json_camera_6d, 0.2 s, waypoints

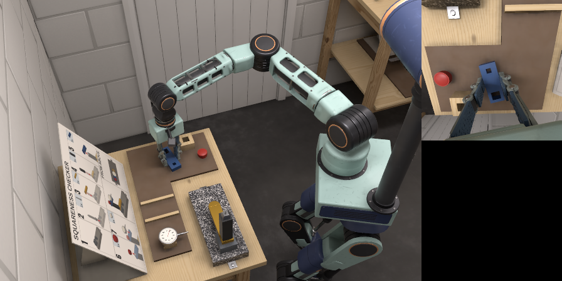R -136 57 1630, 3 66 75, -86 40 -32, 35. Base. Camera 1295, -3 -66 -75
{"arm": {"position": [-0.136, 0.057, 1.630], "rotation": [0.518, 0.635, -0.573, -0.855, 0.405, -0.324], "gripper": 0.035}, "base": [0.000, 0.000, 0.000]}

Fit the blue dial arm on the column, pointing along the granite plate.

{"arm": {"position": [-0.136, 0.057, 1.630], "rotation": [0.519, 0.635, -0.572, -0.854, 0.409, -0.322], "gripper": 0.000}, "base": [0.000, 0.000, 0.000]}
